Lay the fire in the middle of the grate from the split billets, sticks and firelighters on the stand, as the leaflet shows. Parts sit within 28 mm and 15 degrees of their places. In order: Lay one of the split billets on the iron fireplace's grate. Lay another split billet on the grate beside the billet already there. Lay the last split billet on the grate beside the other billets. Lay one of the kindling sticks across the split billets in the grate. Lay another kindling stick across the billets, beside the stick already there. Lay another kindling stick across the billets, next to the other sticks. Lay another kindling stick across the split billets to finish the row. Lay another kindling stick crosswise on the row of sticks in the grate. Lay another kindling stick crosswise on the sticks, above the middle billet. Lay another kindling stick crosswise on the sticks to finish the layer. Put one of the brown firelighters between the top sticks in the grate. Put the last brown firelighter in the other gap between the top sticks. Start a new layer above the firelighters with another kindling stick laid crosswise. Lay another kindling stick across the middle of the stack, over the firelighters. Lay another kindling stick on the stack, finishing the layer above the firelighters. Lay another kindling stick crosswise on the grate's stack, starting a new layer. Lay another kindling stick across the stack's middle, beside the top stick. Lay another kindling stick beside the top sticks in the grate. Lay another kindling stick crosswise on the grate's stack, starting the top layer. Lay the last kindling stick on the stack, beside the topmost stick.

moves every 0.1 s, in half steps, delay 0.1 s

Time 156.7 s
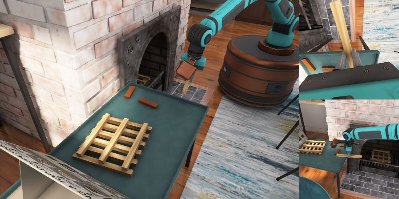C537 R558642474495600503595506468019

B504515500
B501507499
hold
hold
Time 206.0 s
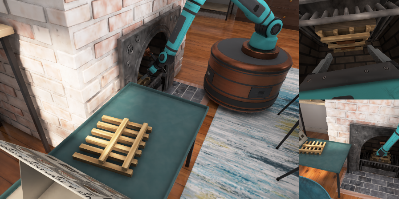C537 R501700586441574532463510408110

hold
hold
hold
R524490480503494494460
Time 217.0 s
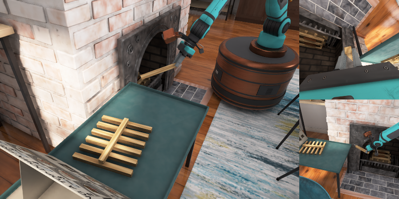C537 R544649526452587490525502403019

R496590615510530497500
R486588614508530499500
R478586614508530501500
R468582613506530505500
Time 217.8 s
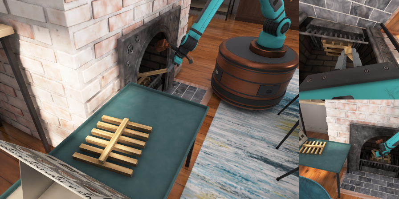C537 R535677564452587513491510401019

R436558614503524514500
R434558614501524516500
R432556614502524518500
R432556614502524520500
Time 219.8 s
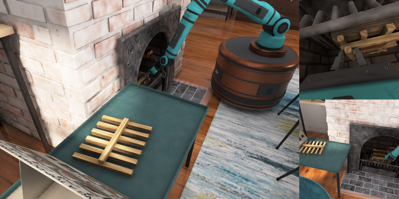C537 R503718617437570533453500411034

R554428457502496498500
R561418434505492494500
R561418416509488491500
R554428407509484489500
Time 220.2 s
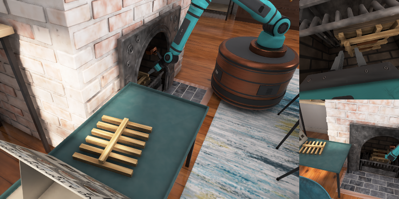C537 R512706609438571533456503410034

R544442412509484489500
R529464437505488492500
R515482467
hold
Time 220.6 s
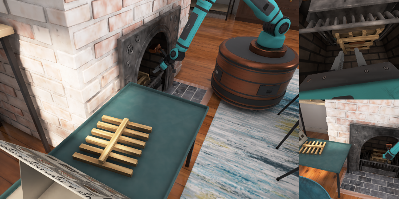C537 R518697596439573531464509407034

hold
hold
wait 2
R509490469504494496500
R516480434507486489500
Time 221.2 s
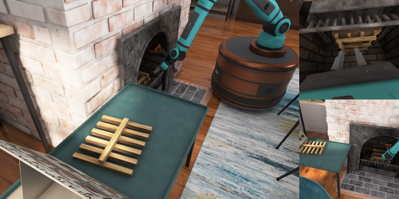C537 R519697595439573531465509407034

R523470398511478485500
R528466379511474483500
R531464369511470483500
R530462365511470483500
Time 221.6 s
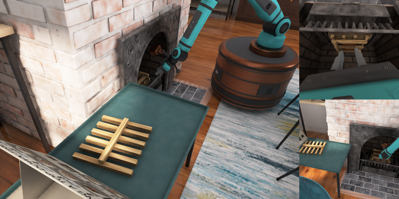C537 R522692579442576528477517404034

R526458363511468483500
R524456363509468483500
R516452364507468483500
R508448363505468486500
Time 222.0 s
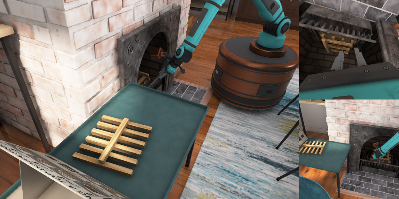C537 R527685556445580523497525403034

R498442366503466486500
R490438366501466488500
R483436369499466488500
R479434371497466488500
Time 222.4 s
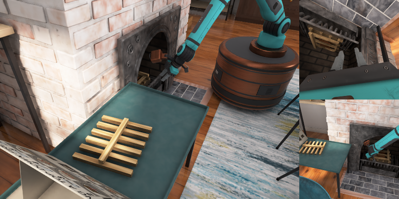C537 R526675534448584514517527405034

R477434372495464490500
R475434372495464490500
R475434370493464493500
R472436368491462493500
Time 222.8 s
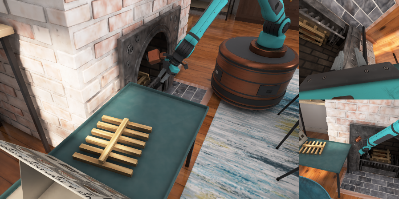C537 R522664512452588503537524410034

R472438368489462493500
R470444366489460493500
R472452362487458493500
R472464358486456495500
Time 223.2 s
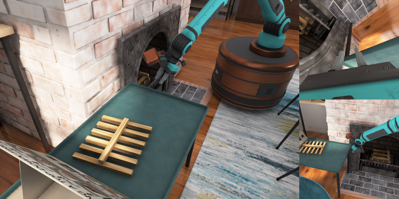C537 R517654490457590489557517420034

R471470356484456495500
R471478356482456496500
R471482356480456498500
R476486360478454500500
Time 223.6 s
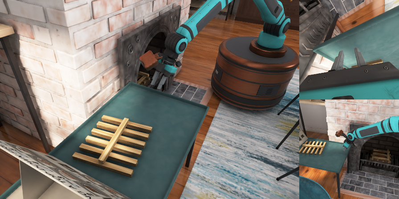C537 R513650466465589471576509435034

R478486363478454500500
R481486371476456502500
R484488381474458502500
R489490395474462504500
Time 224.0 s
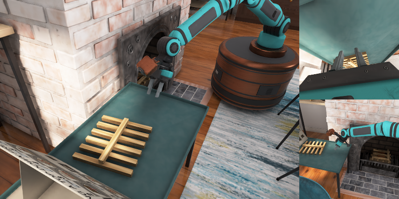C537 R509647443475585453590502456034

R494494428480474504500
R499498464488486503500
hold
hold
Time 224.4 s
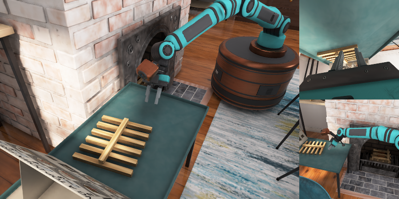C537 R508646431481579442595500469034

hold
hold
B499493500
B497482499
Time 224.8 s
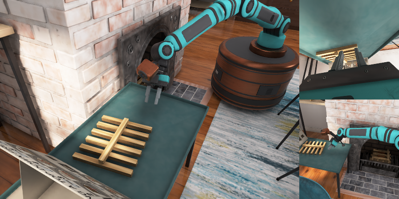C537 R508646431481579441595500470034

B495470499
B493461499
B492455498
B492454498
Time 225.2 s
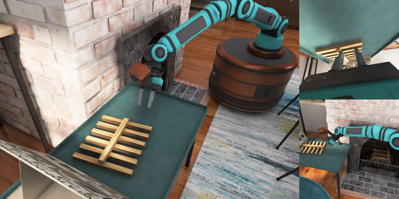C537 R496646423481579442595500469034

B492457498
B492464498
B494474498
R500506498 B497487499
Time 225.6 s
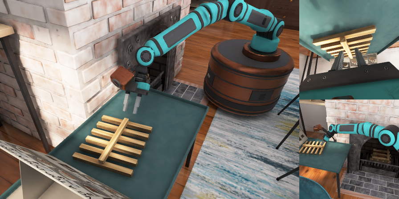C537 R482645413481579441595500469034

hold
hold
hold
hold
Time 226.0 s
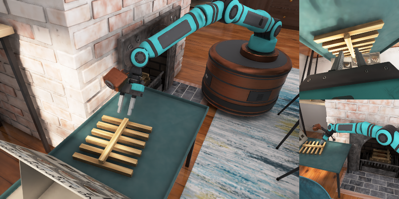C537 R480646412481579442595500469034

hold
hold
hold
hold
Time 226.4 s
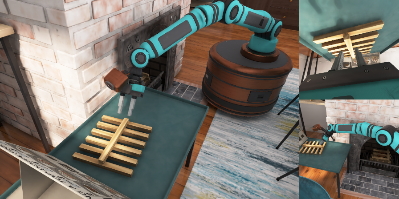C537 R480646412481579442595500469034

R504520498
R506540495
R506552495
R504550498
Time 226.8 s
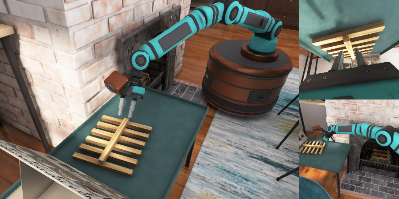C537 R481651411481579442595500469034

R502540500
R502532502
R502518502
hold
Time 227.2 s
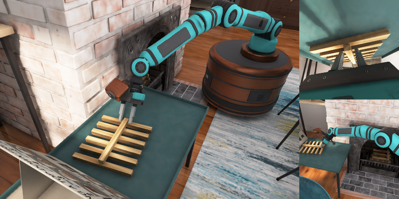C537 R481657411481579442595500469034

R502502500
R502500500500500500476
hold
hold
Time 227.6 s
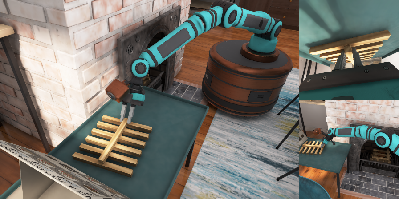C537 R481657411481579442595500469019

hold
R502496500
R502482502
R504464504
R510442517504506500500
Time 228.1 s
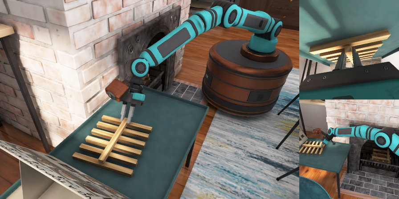C537 R481655411481579442595500469019

R517432533508512497500
R531432560512522495500
R546438584516530495500
R557450605518538494500
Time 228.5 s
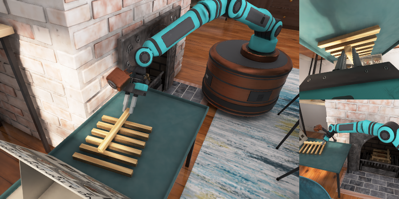C537 R485644419477582448591500459019

R564462617520540496500
R569474622518540496500
R571480624516538497500
R573486626514538499500
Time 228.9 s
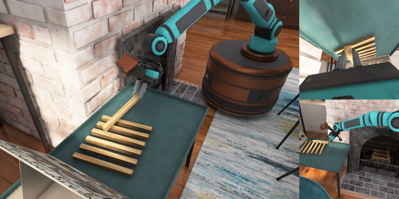C537 R495639439469587462580502440019

R575488626512536499500
R575492626510536499500
R575494624510534497500
R575496624508534497500
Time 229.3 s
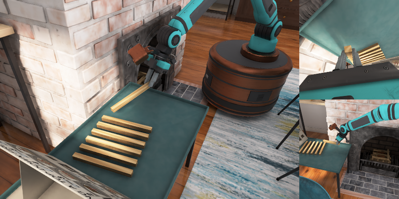C537 R507637460463589474566505425019

R575498624508532497500
R575500624506532499500
R577502624506532499500
R577504622504532500500
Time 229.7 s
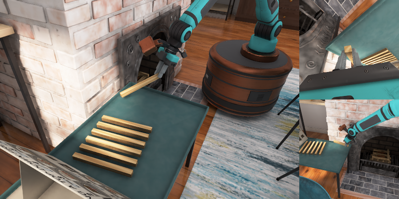C537 R519637480460590484551507414019

R577508620504530498500
R570510608504528498500
R560512593504524498500
R540510563
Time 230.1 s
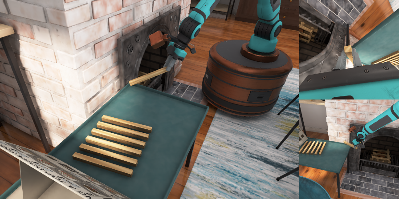C537 R530638499458591492536508407019

hold
hold
hold
hold
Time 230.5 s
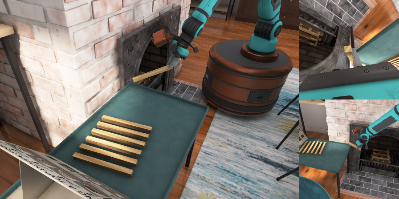C537 R533639503459591494533509406019

hold
hold
hold
R504500500
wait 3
R518508527502508500500
R535516553502516500500
